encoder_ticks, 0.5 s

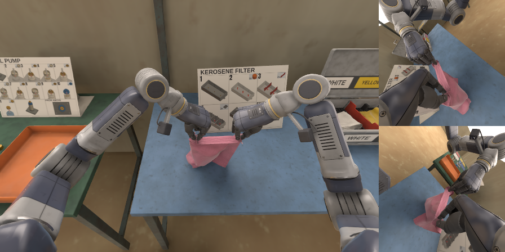R joints 42 57 -43 96 79 -102 -59, 481 -168 195, 23 1 -97, -2 100 0, 0, tips 14 39 125, 16 53 126, 7 45 63, -10 43 56, -22 42 51. L joints 18 68 -57 89 75 -84 -29, 480 -26 197, 13 1 -99, -6 100 0, 0, tips 14 -38 125, 16 -52 126, 6 -45 63, -10 -43 56, -22 -41 51. Torso joints 552. Base. Head 0 45. Camera 116 -1 615, 70 0 -71, 0 -100 0
2525,2692,1554,3135,2952,890,1381,0,14,39,125,16,53,126,7,45,63,-10,43,56,-22,42,51,2257,2819,1397,3066,2906,1094,1717,0,14,-38,125,16,-52,126,6,-45,63,-10,-43,56,-22,-41,51,552,0,0,2048,2047,2561

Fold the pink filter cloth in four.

2566,2767,1528,3124,3032,900,1399,0,17,66,113,22,26,113,7,45,63,-10,43,56,-21,42,51,2220,2868,1420,3041,2936,1074,1719,0,18,-65,114,21,-26,113,6,-45,63,-10,-43,56,-21,-41,51,552,0,0,2048,2046,2561
